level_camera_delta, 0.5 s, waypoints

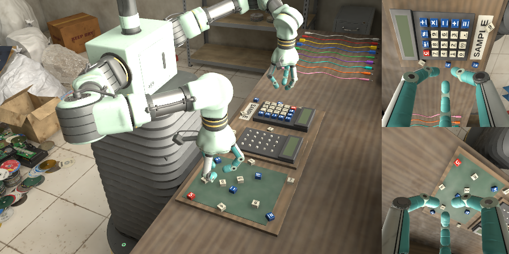R 22 605 662, 0 100 0, 47 0 88, 26, tips 0 -21 133, 18 10 133, -18 10 133. L 296 628 1148, 0 100 0, -100 0 -7, 27, tips 0 22 147, 19 -11 146, -18 -10 146. Base. Camera 744, -4 57 82, 100 8 0

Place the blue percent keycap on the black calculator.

R500500500500500500499t500500500i500500500m500500500 L505573526500524500501t500501500i500500500m500500500 B500500500
